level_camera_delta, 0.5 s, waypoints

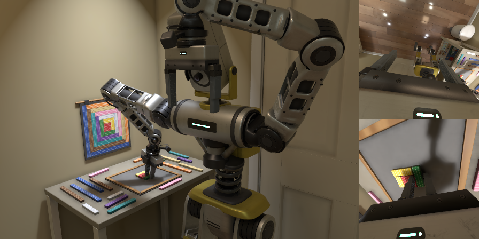R -165 602 1431, -19 97 18, 70 26 -66, 25. L 23 118 659, 0 100 0, -72 0 69, 110. Base. Camera 628, -1 22 97, 100 3 0

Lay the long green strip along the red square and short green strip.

R502478513499491498503 B500500500
